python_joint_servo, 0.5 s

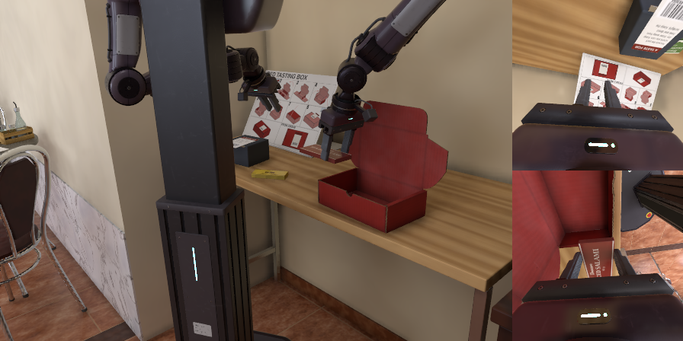R joints 22 88 -94 133 -10 -32 44, 180 -242 140, 15 21 -97, -81 59 0, 59. L joints -9 11 -44 112 29 -60 -3, 437 6 201, 58 -20 -79, 32 95 0, 24. Torso joints 931. Base. Camera -891 -435 481, 88 34 -33, 34 -94 -6
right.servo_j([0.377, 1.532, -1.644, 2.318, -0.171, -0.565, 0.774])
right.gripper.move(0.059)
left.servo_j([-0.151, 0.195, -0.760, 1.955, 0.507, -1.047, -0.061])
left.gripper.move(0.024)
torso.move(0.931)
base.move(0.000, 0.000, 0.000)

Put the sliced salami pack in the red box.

right.servo_j([0.226, 1.652, -1.758, 2.125, 0.116, -0.257, 0.559])
right.gripper.move(0.050)
left.servo_j([-0.150, 0.193, -0.758, 1.953, 0.505, -1.047, -0.060])
